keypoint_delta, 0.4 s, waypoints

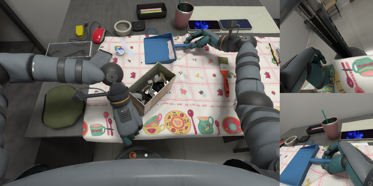R 221 473 489, -79 61 4, 5 0 100, 9, tips 15 35 124, 23 58 125, 6 59 125, -10 43 56, -22 42 51. L -49 495 97, 2 100 -5, -36 5 93, 10, tips 18 -29 106, 18 -64 108, 7 -43 74, -10 -40 66, -21 -39 59. Camera 508, 0 89 45, 100 0 0

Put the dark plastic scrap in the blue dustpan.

R500500500500500509499500491t501514495i499493497m499491495r500500500l500500500 L476471506503500496491500502t500500500i500500500m500500500r500500500l500500500
